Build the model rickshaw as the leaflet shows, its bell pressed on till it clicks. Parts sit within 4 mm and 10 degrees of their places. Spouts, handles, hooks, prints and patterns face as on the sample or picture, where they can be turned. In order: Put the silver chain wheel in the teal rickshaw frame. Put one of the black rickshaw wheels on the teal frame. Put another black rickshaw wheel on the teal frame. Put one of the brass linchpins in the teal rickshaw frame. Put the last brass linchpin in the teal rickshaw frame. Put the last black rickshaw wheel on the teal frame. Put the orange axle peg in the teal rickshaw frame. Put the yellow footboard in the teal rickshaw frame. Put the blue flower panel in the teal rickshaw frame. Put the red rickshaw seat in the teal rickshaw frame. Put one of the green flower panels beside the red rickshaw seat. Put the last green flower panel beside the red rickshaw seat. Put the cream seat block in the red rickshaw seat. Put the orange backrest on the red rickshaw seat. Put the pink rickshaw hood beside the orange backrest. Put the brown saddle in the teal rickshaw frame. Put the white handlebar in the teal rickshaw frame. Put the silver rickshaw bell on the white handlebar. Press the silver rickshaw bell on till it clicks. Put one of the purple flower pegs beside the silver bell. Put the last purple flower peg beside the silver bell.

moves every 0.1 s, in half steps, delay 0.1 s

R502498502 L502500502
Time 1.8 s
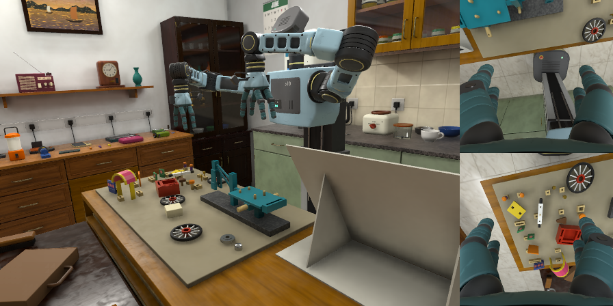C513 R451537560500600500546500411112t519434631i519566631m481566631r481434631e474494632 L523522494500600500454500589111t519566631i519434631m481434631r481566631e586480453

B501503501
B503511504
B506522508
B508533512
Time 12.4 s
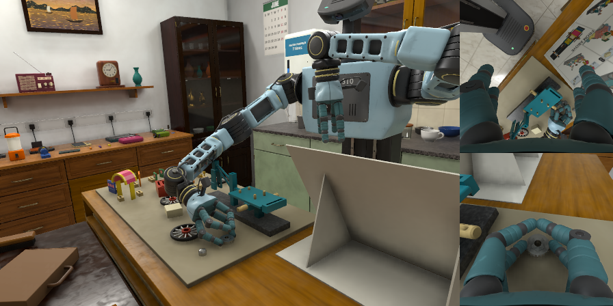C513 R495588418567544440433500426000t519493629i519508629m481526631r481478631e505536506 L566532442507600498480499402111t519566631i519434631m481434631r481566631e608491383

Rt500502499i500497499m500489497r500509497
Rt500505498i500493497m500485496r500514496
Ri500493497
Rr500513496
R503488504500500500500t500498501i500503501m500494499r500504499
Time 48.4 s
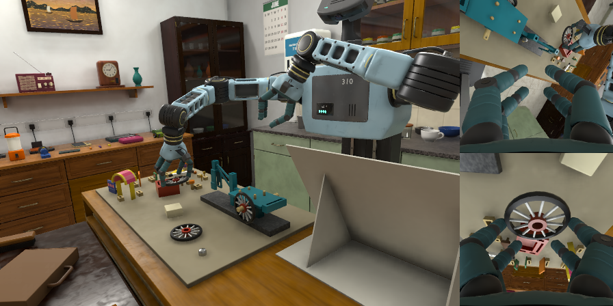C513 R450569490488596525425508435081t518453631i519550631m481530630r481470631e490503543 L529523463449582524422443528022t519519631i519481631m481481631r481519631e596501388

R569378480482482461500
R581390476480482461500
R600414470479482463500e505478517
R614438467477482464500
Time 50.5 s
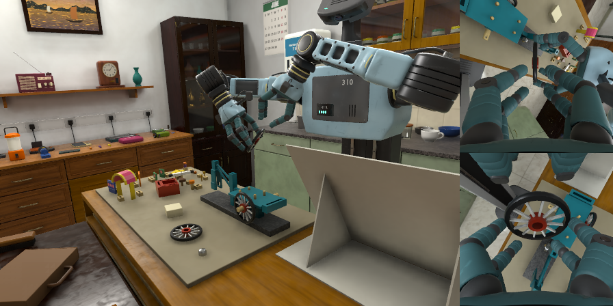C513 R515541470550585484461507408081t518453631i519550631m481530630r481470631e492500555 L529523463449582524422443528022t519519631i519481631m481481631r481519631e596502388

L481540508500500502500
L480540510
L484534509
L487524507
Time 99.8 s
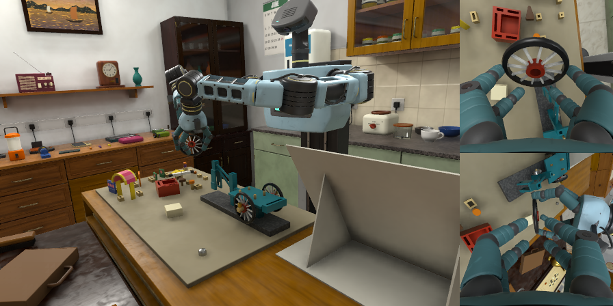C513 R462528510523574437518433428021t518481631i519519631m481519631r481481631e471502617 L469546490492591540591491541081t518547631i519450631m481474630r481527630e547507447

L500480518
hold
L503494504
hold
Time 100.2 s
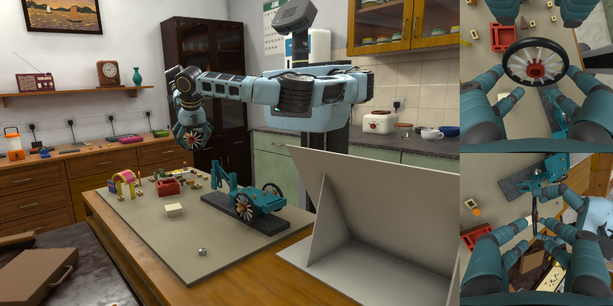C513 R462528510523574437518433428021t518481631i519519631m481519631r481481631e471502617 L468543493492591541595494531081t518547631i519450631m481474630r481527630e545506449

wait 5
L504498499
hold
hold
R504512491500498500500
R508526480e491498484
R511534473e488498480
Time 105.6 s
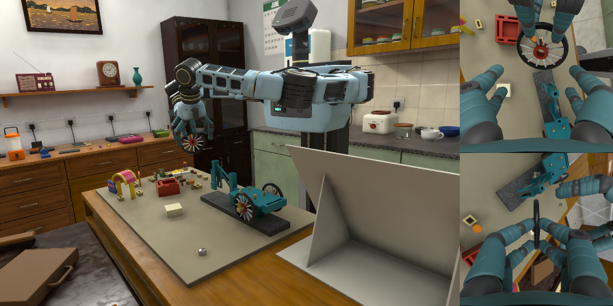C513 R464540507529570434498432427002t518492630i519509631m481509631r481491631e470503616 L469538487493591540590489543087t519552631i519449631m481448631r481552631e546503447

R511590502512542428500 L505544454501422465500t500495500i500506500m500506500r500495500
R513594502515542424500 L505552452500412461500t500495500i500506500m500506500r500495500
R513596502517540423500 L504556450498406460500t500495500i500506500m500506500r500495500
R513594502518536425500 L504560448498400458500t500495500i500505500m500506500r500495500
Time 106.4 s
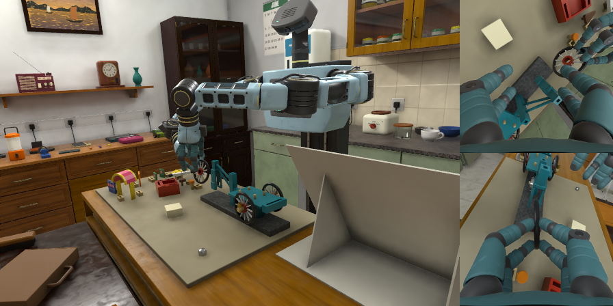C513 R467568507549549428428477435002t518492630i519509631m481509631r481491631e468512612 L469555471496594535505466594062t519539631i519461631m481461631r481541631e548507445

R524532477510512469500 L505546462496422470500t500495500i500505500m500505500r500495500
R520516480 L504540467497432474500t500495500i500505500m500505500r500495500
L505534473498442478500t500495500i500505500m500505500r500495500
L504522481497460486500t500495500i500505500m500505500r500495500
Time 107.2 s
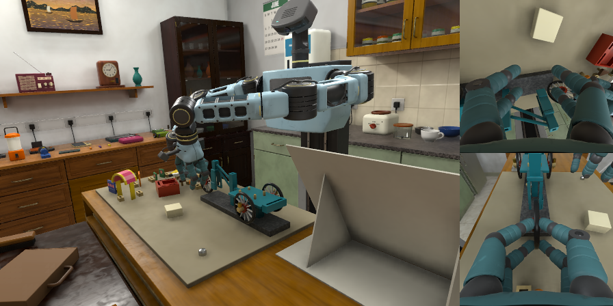C513 R471575504553543427420498440002t518492630i519509631m481509631r481491631e466516607 L470566462498595531442474577039t519527631i519472631m481472631r481530631e548511446

Lt500495500i500505500m500505500r500495500
Lt500495500i500505500m500505500r500495500
Lt500495500i500505500m500505500r500495500
Lt500495500i500505500m500505500r500495500
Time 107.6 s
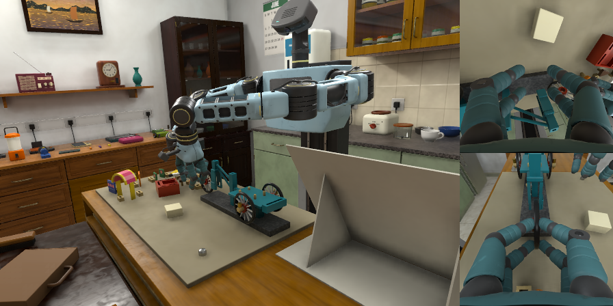C513 R471575503553543427420498440002t518492630i519509631m481509631r481491631e466516607 L470566462498595531441474577027t519521631i519478631m481477631r481525631e548511446

Lt500495500i500505500m500505500r500495500
Lt500495500i500505500m500505500r500495500
Lt500495500i500505500m500505500r500495500
Lt500495500i500505500m500505500r500495500
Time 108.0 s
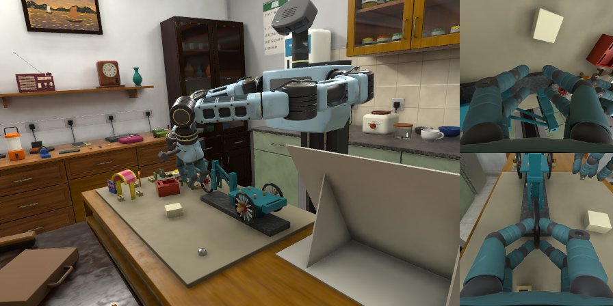C513 R471575503553543427420498440002t518492630i519509631m481509631r481491631e466516607 L470566462498595531442474577015t519515631i519483631m481483631r481519631e548511446

Lt500495500i500505500m500505500r500495500
Lt500495500i500505500m500505500r500495500
Lt500495500i500505500m500505500r500495500
Lt500495500i500505500m500505500r500495500
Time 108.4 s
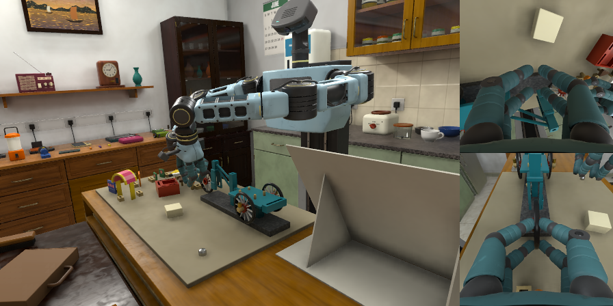C513 R471575503553543427420498440002t518492630i519509631m481509631r481491631e466516607 L470566462498595531442474577004t519509631i519489631m481489631r481513631e548511446

Li500505500m500505500r500495500
Li500505500m500505500r500495500
Lm500503500r500495500
R504496499 Lt500495498i500506497m500504498r500496498
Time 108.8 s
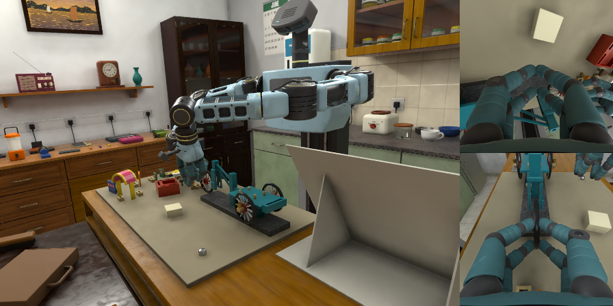C513 R471575503553543427420498440002t518492630i519509631m481509631r481491631e466516607 L470566462498595531442474577000t519506632i519492632m481494631r481508631e548511446

R507494496502500500500 Li500506497m500505498r500495498
R511494494
R513496491 Li500507497m500505498r500495498
R512498489
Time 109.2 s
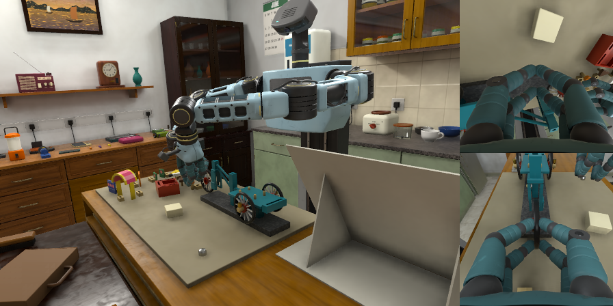C513 R472575503553543427420499440002t518492630i519509631m481509631r481491631e466516607 L470566462498595530442474577000t519505631i519493632m481494631r481507631e548511446

R512498487 Lt500496498i500506497
R512498487
R512498487 Lt500497498
R512498487
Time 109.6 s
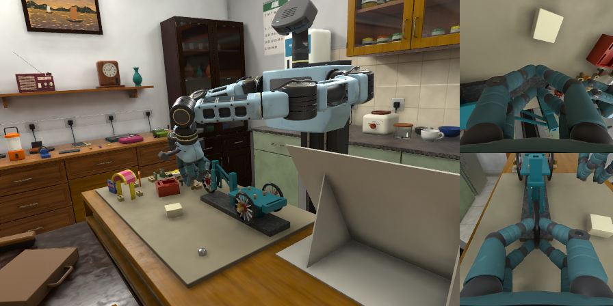C513 R473575501553544427420499440002t518492630i519509631m481509631r481491631e466516606 L470566462498595531442474577000t519505631i519493631m481494631r481507631e548511446

R512498487 Li500505498
R512498487t500513494i500476486r500523487
R512498487 Lr500496498
R512498489 Lm500504498
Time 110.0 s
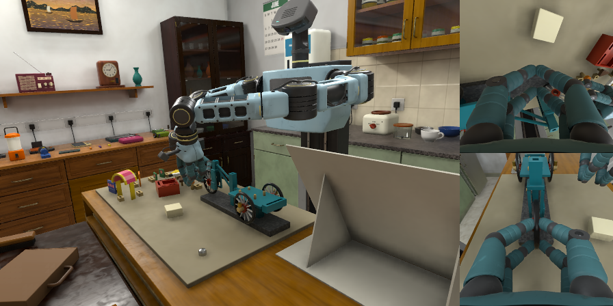C513 R475575499553544427420499440002t518491630i519509631m481509631r481491631e465517605 L470566462498595530442474577000t519505631i519493631m481494631r481507631e548511446

R512498489 Lt500497499
R514498489
R514498487
R512500487 Li500504498
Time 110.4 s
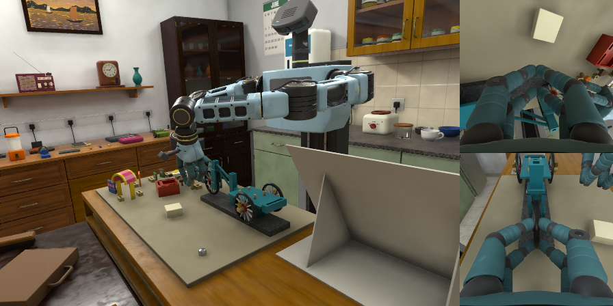C513 R476575497553544427420499440002t518491631i519509631m481509631r481491631e465517604 L470566462498595530442474577000t519506631i519493631m481494631r481507631e548511446

R512500487 Lt500498499
R512500487
R512498489
R512498489 Li500504498
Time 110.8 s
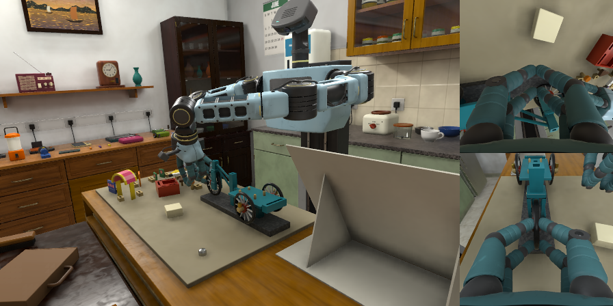C513 R478575495553544428420499440002t518491631i519509631m481509631r481491631e464517602 L470566462498595531442474577000t519506631i519493631m481494631r481507631e548511446

R512498487e492492481
R512498487
R512498487
R512500489
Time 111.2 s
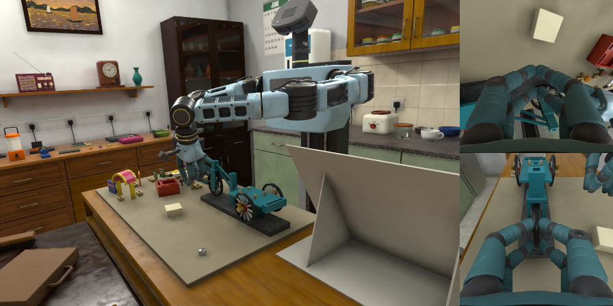C513 R479575493553543427420499440002t518491631i519509631m481509631r481491631e464516601 L470566462498595530442474577000t519506631i519493631m481494631r481507631e548511446

R512500489e495494485 Lm500503498
R510500490e492488481 Lr500497498
hold
R505502497
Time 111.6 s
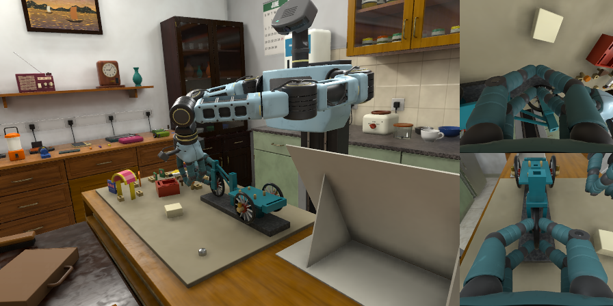C513 R481575492553543427420499440002t518491631i519509631m481509631r481491631e463515599 L470566462498595530442474577000t519506631i519493631m481494631r481507631e548510446

hold
hold
hold
Rt500511495i500481490m500481490r500519490
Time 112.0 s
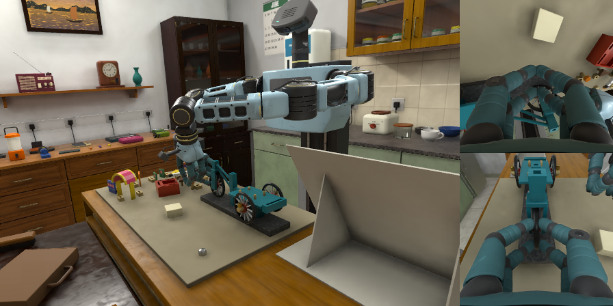C513 R481575491553543427420499440002t518491631i519509631m481509631r481491631e462515598 L470566462498595530442474577000t519506631i519493631m481494630r481507630e548511446

Rt500504498i500493497m500493497r500507497 Li500503498
Rt500499500i500501500m500501500r500499500
Rt500497500i500503500m500503500r500497500
Rt500496500i500505500m500505500r500495500
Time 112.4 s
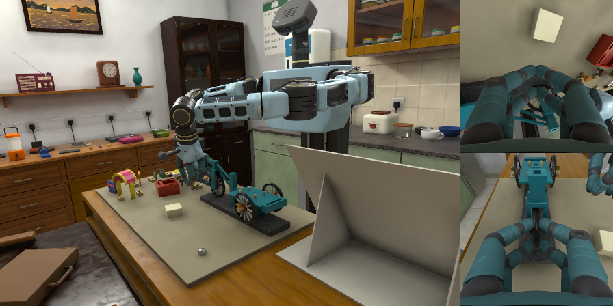C513 R481575491553543427420499440005t518490631i519511631m481511631r481490631e462515598 L470566462498595530442474577000t519506631i519492631m481494630r481507630e548511446

Rt500495500i500505500m500505500r500495500
hold
Rm500502500
hold
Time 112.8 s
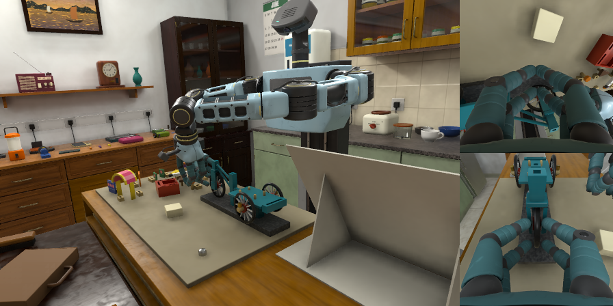C513 R481575491553544427420499440015t518485631i519516631m481516631r481485631e462515598 L470566462498595531442474577000t519505631i519492630m481494630r481507630e548511446

R502498500
hold
hold
hold
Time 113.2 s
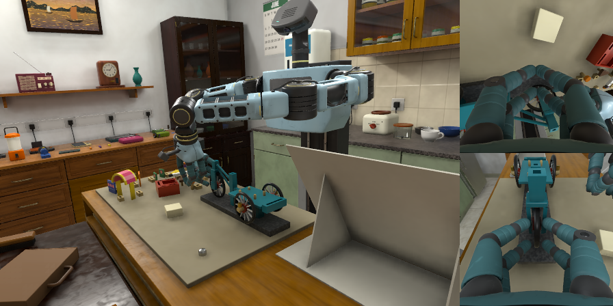C513 R481575491553544427420499440016t518484631i519516631m481516631r481484631e462515598 L470566462498595531442474577000t519505631i519492630m481494630r481507630e548511446

hold
hold
hold
R502502500493498493500
R502504498486498489500
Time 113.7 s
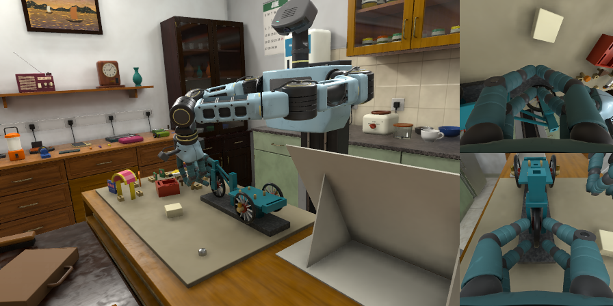C513 R481575491553543427420499440016t518484631i519516631m481516631r481484631e462515598 L470566462498595531442474577000t519505631i519492630m481494630r481507630e548511446

R500508498480498483500
R500508498480498483500
R502506498485500487500
Lt500498499
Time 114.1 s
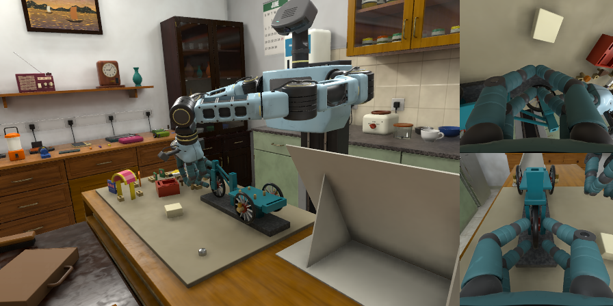C513 R481576491558532425421500439016t518484631i519516631m481516631r481484631e463520597 L470566462498595530442474577000t519505631i519492630m481494630r481507630e548511446

hold
Rt500504500i500495500m500495500r500505500
R502500502
Rt500504500i500495500m500495500r500505500
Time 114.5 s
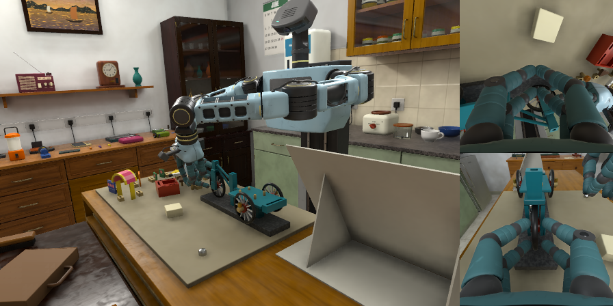C513 R481576491558528424420500440012t518486631i519514631m481514631r481486631e464522597 L470566462498595531442474577000t519505631i519492630m481494630r481507630e548511446

Rt500504500i500495500m500495500r500505500
Rt500504500i500495500m500495500r500505500
Rt500501500i500499500m500499500r500501500
Rt500504498i500492496m500492496r500508496
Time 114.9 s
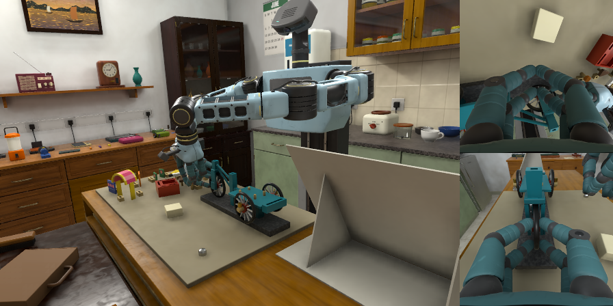C513 R481576491558528424420500440005t518489631i519511632m481511632r481490632e464522597 L470566462498595531442474577000t519505631i519492630m481494630r481507630e548511446

Rt500509495i500485492m500485492r500515492 Lt500499499
Rt500512494i500481490m500480490r500520490
hold
Rm500482491r500518491
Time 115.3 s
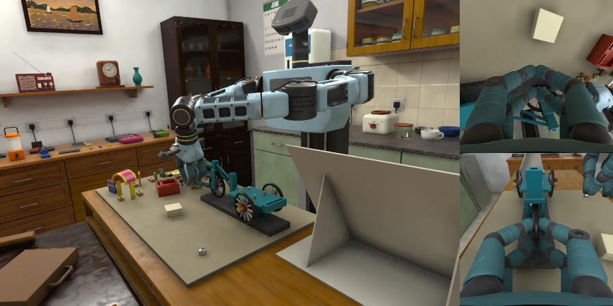C513 R481577491558528424420500440002t518491630i519509630m481509631r481491631e464522597 L470566462498595531442474577000t519506630i519493630m481494630r481507630e548511446

Lt500498499
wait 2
R502498502 Li500504499
R503496504
R503498505
hold
R504500501500498500500
hold
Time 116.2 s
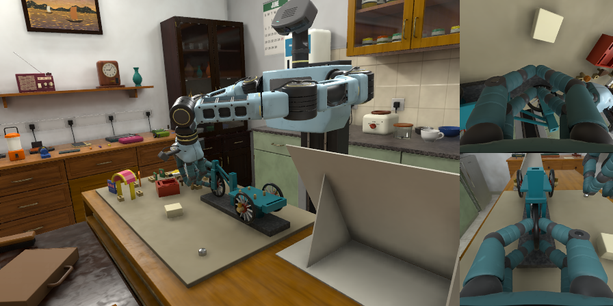C513 R481576492558528424420500440002t518491630i519509630m481509631r481491631e464522598 L470566462498595531442474577000t519506630i519493631m481494630r481507630e548511446

hold
hold
hold
Rt500505498i500491496m500490496r500510496
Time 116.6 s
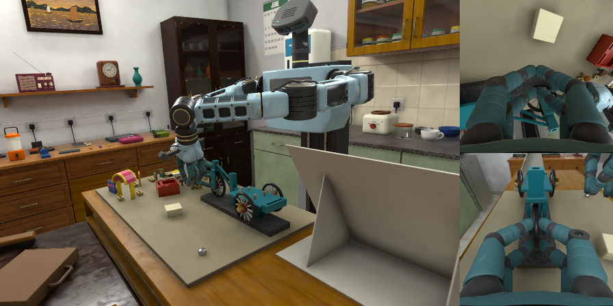C513 R481577491559528424421500439002t518491630i519509630m481509631r481491631e464522598 L470566462498595531442474577000t519506630i519493631m481494630r481507630e548511446

Rt500501500i500500501m500501500r500501500
Rt500498500i500502500m500502500r500498500
Rt500496500i500504500m500504500r500496500
hold
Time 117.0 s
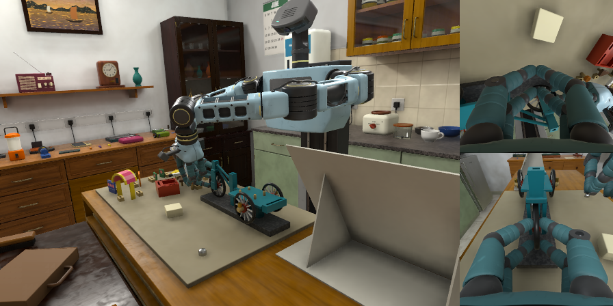C513 R481576491559528424421500439006t518489631i519511631m481512631r481489631e464522598 L470566462498595531442474577000t519506630i519493631m481494630r481507630e548511446

Rt500497500r500497500
Ri500503500m500502500r500497500
Rm500502500
Rt500499501r500498500
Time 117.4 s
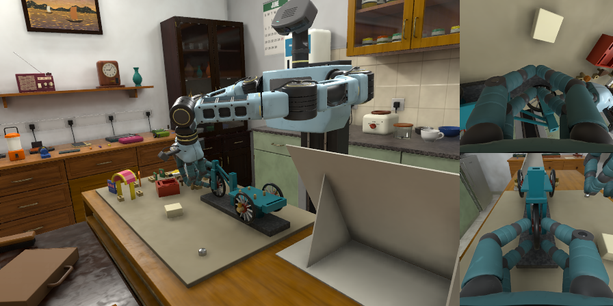C513 R481576491559528424421500439013t518485630i519514631m481514631r481486631e464522598 L470566462498595531442474577000t519506630i519493631m481494630r481507630e548511446

hold
Ri500501500
Li500503498
hold
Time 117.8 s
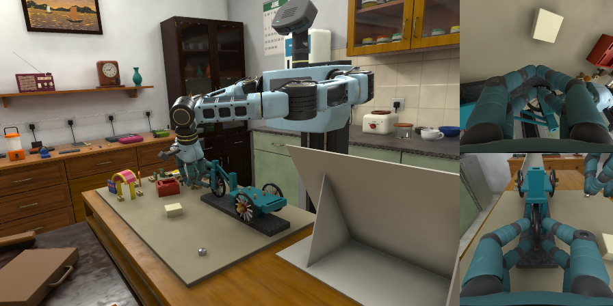C513 R481576491559528424421500439015t518484631i519516631m481516631r481484631e464522598 L470566462498595531442474577000t519506630i519493631m481494630r481507630e548511446

hold
hold
hold
hold
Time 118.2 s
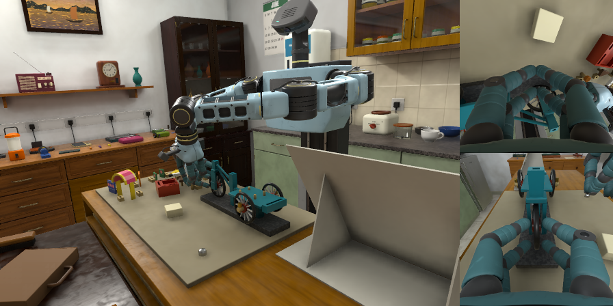C513 R481577491559528424421500439015t518484631i519516631m481516631r481484631e464522598 L470566462498595531442474577000t519506630i519493630m481494630r481507630e548511446

hold
R489490516
R480482531498500502500t500494500i500505500m500506500r500495500
R476480535491494516500t500491500i500509500m500509500r500491500
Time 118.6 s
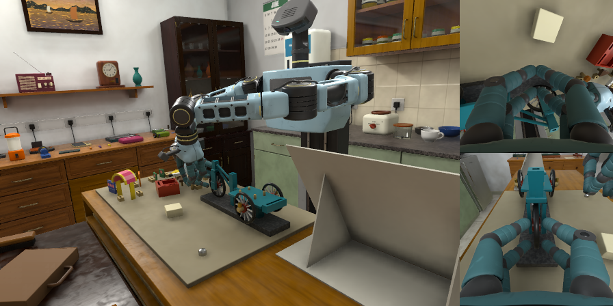C513 R480576493558528424421500439016t518484631i519516631m481516631r481484631e464522598 L470566462498595531442474577000t519506630i519493630m481494630r481507630e548511446

R479482529483486530500i500508500
R484486522474476544500
R485486517470470553500
R487486517461464561500
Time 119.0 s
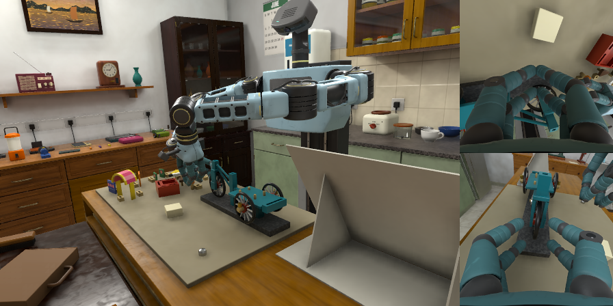C513 R476573497560531426427482434032t518476631i519524631m481524631r481476631e465519602 L470566462498595530442474577000t519506630i519493630m481494630r481507630e548511446

R485484519456460566500
R483484520453456570500
R480484522449452571500
R480486522447450572500
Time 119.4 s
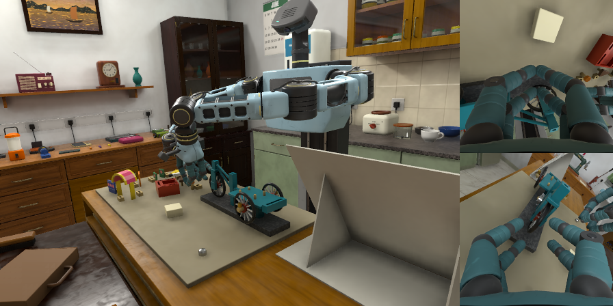C513 R473571501563536431457443430033t518475631i519525631m481524631r481475631e465519603 L470566462498595531442474577000t519506630i519493630m481494630r481507630e548511446

R480488522447448572500
R480490522445446570500
R480492522444444568500
R478494523444442566500
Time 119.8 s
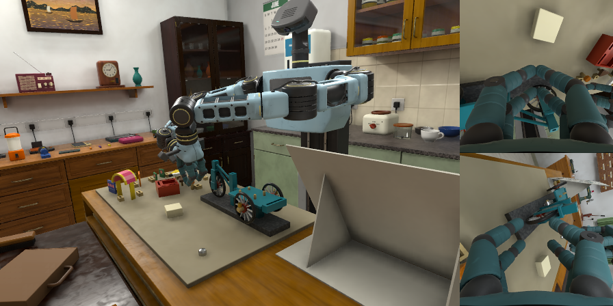C513 R470570505567542439505416447033t518475631i519525631m481525631r481475631e465518603 L470566462498595531442474577000t519506630i519493630m481494630r481507630e548511446

R478496523443440564500e495494487
R478496523443440562500
R480496522441438561500
R480498524440436559500
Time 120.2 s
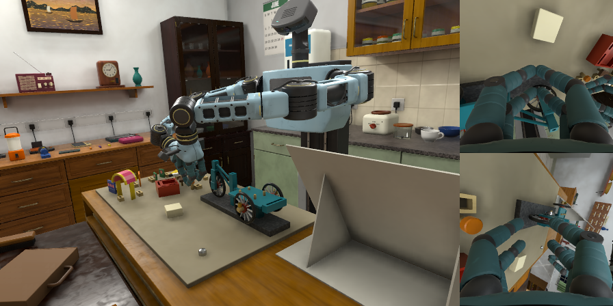C513 R466569508569548447548414484033t518475631i519525631m481525631r481475631e464518601 L470566462498595530442474577000t519506630i519493630m481494630r481507630e548511446

R480498524439434555500
R480498524439434553500
R478498523439432551500
R480498522440432548500
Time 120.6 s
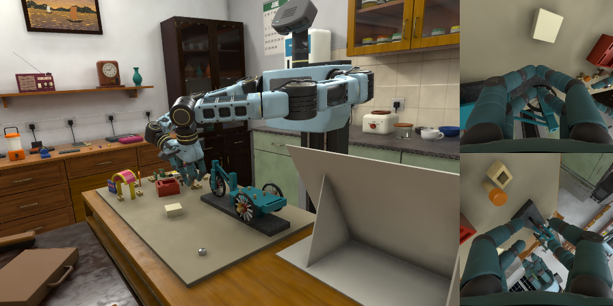C513 R462569513572553455569435532033t518475631i519525631m481525631r481475631e464518599 L470566462498595530442474577000t519506630i519493630m481494630r481507630e548511446

R480498522440432547500
R482498522443436542500
R483502520448440537500
R489506516453444532500
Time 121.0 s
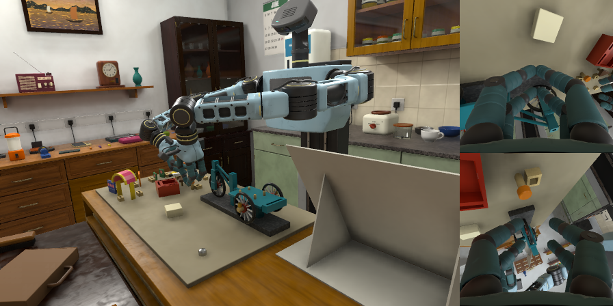C513 R458569516573558463561470573033t518475631i519525631m481525631r481475631e463519597 L470566462498595531442474577000t519506630i519493630m481494630r481507630e548511446

R496510511458450527500
R505518505467460521500
R510522500476472515500
R510520498
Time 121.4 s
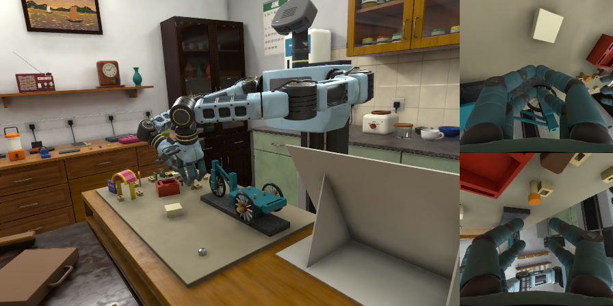C513 R457572518573561469542496591033t518475631i519525631m481525631r481475631e463521595 L470566462498595530442474577000t519506630i519493630m481494630r481507630e548511446

R508512498
hold
hold
hold
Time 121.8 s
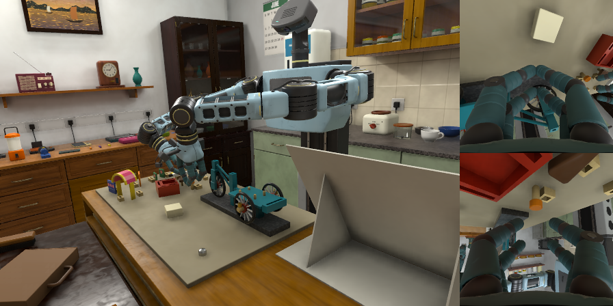C513 R458574518573562470538500593033t518475631i519525631m481525631r481475631e463522594 L470566462498595530442474577000t519506630i519493630m481494630r481507630e548511446

R509510496
R515524495
R521532492
R521534492
R517528495
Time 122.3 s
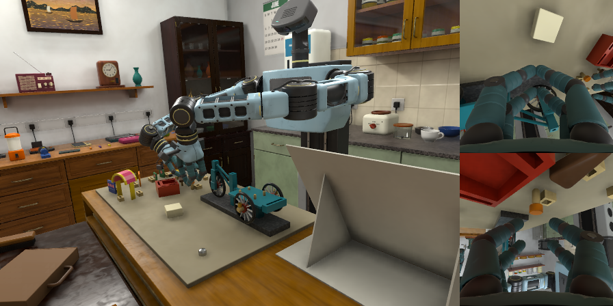C513 R459577517573562470538500593033t518475631i519525631m481525631r481475631e463523594 L470566462498595531442474577000t519506630i519493630m481494630r481507630e548511446

R513522495
hold
hold
hold
